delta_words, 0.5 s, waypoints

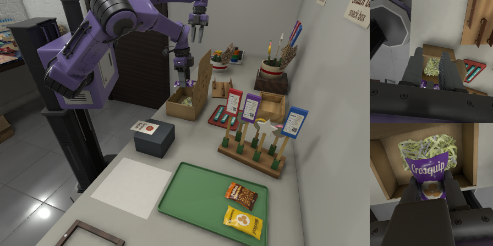R 9 384 832, 12 99 -6, -35 -2 -94, 40. L 67 263 1097, -7 98 -18, 94 0 -34, 28. Base. Camera 523, 1 60 80, 100 -2 0

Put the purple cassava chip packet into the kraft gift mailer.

R right 35 down 21 away 39 tipaway 1 close 1 L right 0 B500500500
